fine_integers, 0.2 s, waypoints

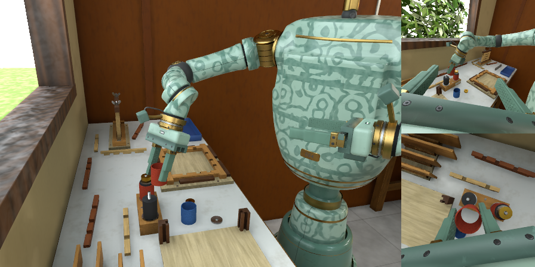R 543 -212 153, 40 3 -91, 6 -100 -1, 41. L 388 92 326, 19 -98 -7, -98 -19 -9, 110. Base. Camera 937 360 527, -64 -68 -36, -73 68 2
54263,-21210,15270,-30519,-940,-6431,4058,38775,9238,32595,13690,-12343,13774,11000,0,0,0

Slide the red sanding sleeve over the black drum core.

55129,-21248,15107,-30459,-953,-6849,3504,38776,9250,32595,13687,-12345,13778,11000,-8,11,0
